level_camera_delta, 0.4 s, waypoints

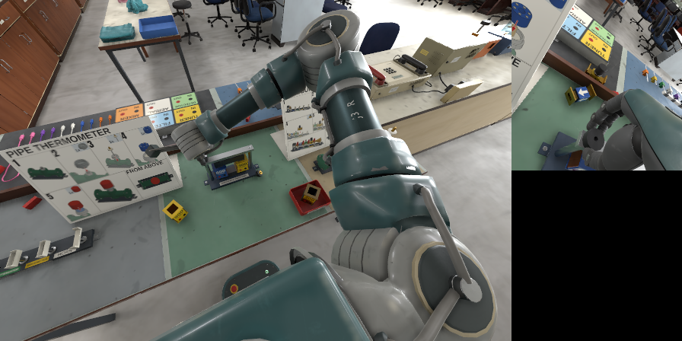R -189 490 365, -1 100 0, -27 0 96, 21, tips 15 26 124, 24 62 125, 6 64 125, -10 41 57, -21 40 52. Base. Head -24 57. Camera 657, 0 84 54, 100 0 0

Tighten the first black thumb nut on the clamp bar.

R501501499500607500485t502515496i498491497m500493497r499501499l500501500 B500500500
